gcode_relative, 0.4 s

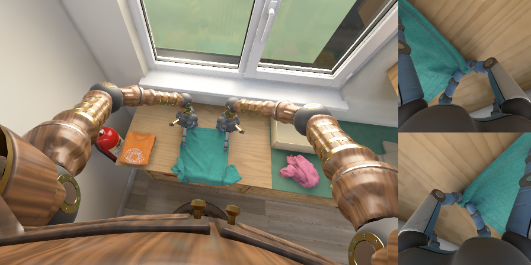R 686 -77 858, 0 1 -100, -4 100 1, 20, tips 0 -20 179, 146 0 157, 0 19 178, -146 0 158. L 677 177 859, 0 0 -100, -3 100 0, 19, tips 0 19 179, 146 0 158, 0 -19 178, -146 0 157. Base. Camera 103 11 1896, 46 7 -88, 15 -99 0

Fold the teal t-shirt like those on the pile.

T1 G91 G1 X0.2 Y5.1 Z0.2 A0.0 B0.0 C0.0 S6.2
T1 M100 (thumb) 0.0 6.2 0.1
T1 M100 (middle) 0.2 -6.3 0.1
T2 G91 G1 X-0.4 Y-5.4 Z0.7 A0.0 B0.0 C0.0 S4.3
T2 M100 (thumb) 0.0 -6.4 0.1
T2 M100 (middle) 0.5 6.4 0.6
